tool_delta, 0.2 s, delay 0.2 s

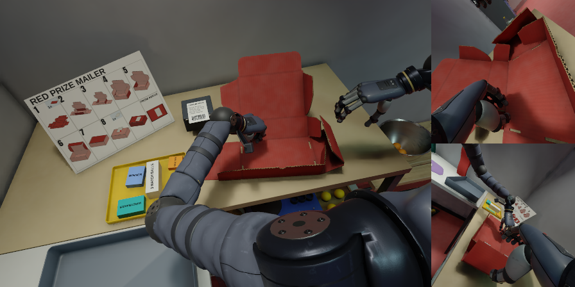R 321 562 537, -34 94 1, -94 -34 4, 71, tips 15 4 124, 21 90 125, 4 90 125, -12 91 122, -28 92 108. L 42 691 604, -6 98 20, -87 5 -49, 16, tips 14 -31 124, 21 -59 125, 4 -64 126, -13 -63 121, -28 -65 109. Base. Camera 739, -10 75 66, 99 13 0

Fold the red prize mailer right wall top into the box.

R500499501500500500501t500500500i500500500m500500500r500501500l500500500 L495504495501500503501t501499500i500498501m500502500r500500500l500501500 B500500500
